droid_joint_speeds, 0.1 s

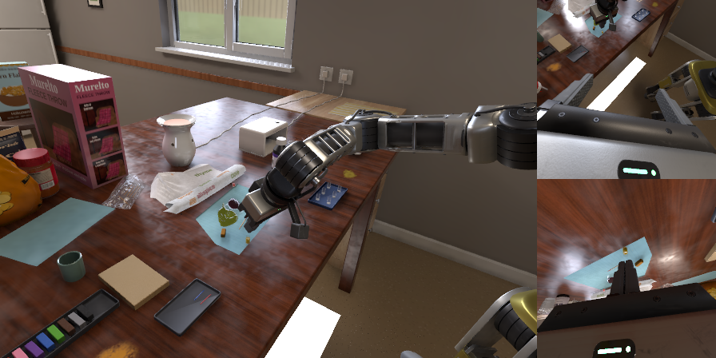R joints 63 56 -66 104 -134 100 -82, 490 -361 52, 27 -42 -87, 85 53 0, 0. L joints 65 39 -36 101 -67 91 -47, 418 88 250, -12 -78 -62, -96 25 -12, 110. Torso joints 436. Camera 601 158 447, -23 -85 -47, -97 23 6

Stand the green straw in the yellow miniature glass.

[-0.04, -0.03, -0.03, -0.02, -0.04, -0.03, 0.04, 0.99, 0.00, 0.00, 0.00, 0.00, 0.00, 0.00, 0.00, 0.00, 0.000]
